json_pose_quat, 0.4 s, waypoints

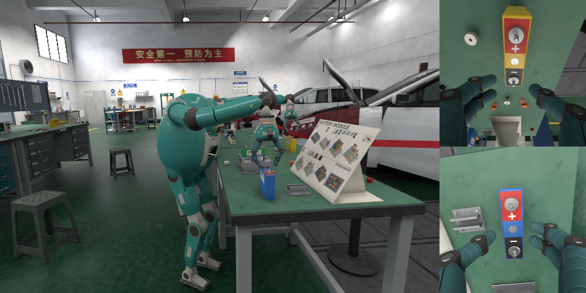R 578 -402 132, 1 0 -100, -90 -44 -1, 46, tips 0 -32 145, 12 31 147, -12 31 147. L 533 426 150, 15 -35 -92, 91 41 0, 45, tips 0 32 146, 12 -31 147, -12 -31 147. Base. Camera 810 -1295 378, -43 88 -19, 90 43 -3
{"right": {"position": [0.578, -0.402, 0.132], "rotation": [0.003, -0.847, 0.531, -0.006], "gripper": 0.046, "thumb": [0.000, -0.032, 0.145], "index": [0.012, 0.031, 0.147], "middle": [-0.012, 0.031, 0.147]}, "left": {"position": [0.533, 0.426, 0.150], "rotation": [0.163, 0.534, 0.823, -0.108], "gripper": 0.045, "thumb": [0.000, 0.032, 0.146], "index": [0.012, -0.031, 0.147], "middle": [-0.012, -0.031, 0.147]}, "base": [0.000, 0.000, 0.000]}

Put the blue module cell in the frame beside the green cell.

{"right": {"position": [0.576, -0.398, 0.103], "rotation": [0.007, -0.849, 0.529, -0.005], "gripper": 0.027, "thumb": [0.000, -0.023, 0.145], "index": [0.012, 0.023, 0.147], "middle": [-0.012, 0.023, 0.147]}, "left": {"position": [0.533, 0.425, 0.150]}}
